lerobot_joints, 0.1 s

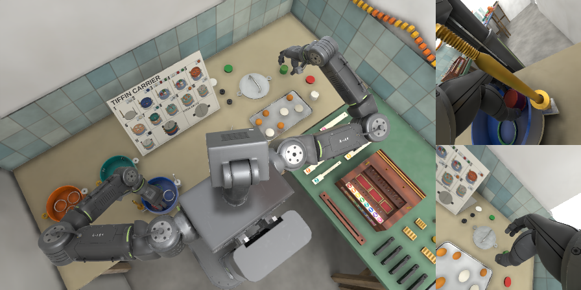R joints -65 69 93 122 89 -81 11, 349 -468 1116, 0 0 -100, 100 0 0, 47, tips 13 11 104, 20 70 106, 5 72 105, -8 34 55, -18 33 50. L joints 78 62 -112 123 106 -70 -105, 266 208 843, 0 -1 -100, 91 41 0, 43, tips 13 -11 104, 21 -66 105, 6 -67 105, -8 -34 49, -18 -34 45. Torso joints 733. Base. Camera -63 132 2026, 31 -21 -93, -57 -82 0
{"right_j1.pos": -64.7, "right_j2.pos": 68.6, "right_j3.pos": 92.5, "right_j4.pos": 122.2, "right_j5.pos": 89.2, "right_j6.pos": -80.7, "right_j7.pos": 11.0, "right_grip.pos": 59, "right_thumb_x.pos": 12.9, "right_thumb_y.pos": 10.6, "right_thumb_z.pos": 104.5, "right_index_x.pos": 19.6, "right_index_y.pos": 69.8, "right_index_z.pos": 105.6, "right_middle_x.pos": 5.4, "right_middle_y.pos": 71.6, "right_middle_z.pos": 105.3, "right_ring_x.pos": -8.5, "right_ring_y.pos": 33.8, "right_ring_z.pos": 55.0, "right_little_x.pos": -18.3, "right_little_y.pos": 33.0, "right_little_z.pos": 49.9, "left_j1.pos": 78.2, "left_j2.pos": 62.4, "left_j3.pos": -112.5, "left_j4.pos": 122.9, "left_j5.pos": 105.9, "left_j6.pos": -70.2, "left_j7.pos": -104.9, "left_grip.pos": 53, "left_thumb_x.pos": 12.8, "left_thumb_y.pos": -11.3, "left_thumb_z.pos": 104.3, "left_index_x.pos": 20.7, "left_index_y.pos": -66.5, "left_index_z.pos": 105.1, "left_middle_x.pos": 5.6, "left_middle_y.pos": -66.6, "left_middle_z.pos": 105.2, "left_ring_x.pos": -8.3, "left_ring_y.pos": -34.5, "left_ring_z.pos": 49.1, "left_little_x.pos": -17.8, "left_little_y.pos": -33.5, "left_little_z.pos": 44.6, "t1.pos": 733.1, "forward.pos": 0.0, "left.pos": 0.0, "turn_left.pos": 0.0}

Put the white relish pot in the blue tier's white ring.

{"right_j1.pos": -64.7, "right_j2.pos": 68.5, "right_j3.pos": 92.5, "right_j4.pos": 122.1, "right_j5.pos": 89.2, "right_j6.pos": -80.6, "right_j7.pos": 10.9, "right_grip.pos": 64, "right_thumb_x.pos": 12.9, "right_thumb_y.pos": 7.3, "right_thumb_z.pos": 104.4, "right_index_x.pos": 20.1, "right_index_y.pos": 71.7, "right_index_z.pos": 105.6, "right_middle_x.pos": 5.4, "right_middle_y.pos": 71.7, "right_middle_z.pos": 105.3, "right_ring_x.pos": -8.5, "right_ring_y.pos": 33.4, "right_ring_z.pos": 55.8, "right_little_x.pos": -18.1, "right_little_y.pos": 32.9, "right_little_z.pos": 49.8, "left_j1.pos": 78.2, "left_j2.pos": 62.4, "left_j3.pos": -112.5, "left_j4.pos": 123.1, "left_j5.pos": 105.8, "left_j6.pos": -70.2, "left_j7.pos": -104.8, "left_grip.pos": 53, "left_thumb_x.pos": 12.9, "left_thumb_y.pos": -11.7, "left_thumb_z.pos": 104.3, "left_index_x.pos": 19.8, "left_index_y.pos": -66.8, "left_index_z.pos": 105.1, "left_middle_x.pos": 5.6, "left_middle_y.pos": -67.2, "left_middle_z.pos": 105.2, "left_ring_x.pos": -8.3, "left_ring_y.pos": -33.6, "left_ring_z.pos": 53.1, "left_little_x.pos": -18.1, "left_little_y.pos": -33.0, "left_little_z.pos": 47.1, "t1.pos": 733.2, "forward.pos": 0.2, "left.pos": 0.0, "turn_left.pos": 0.0}
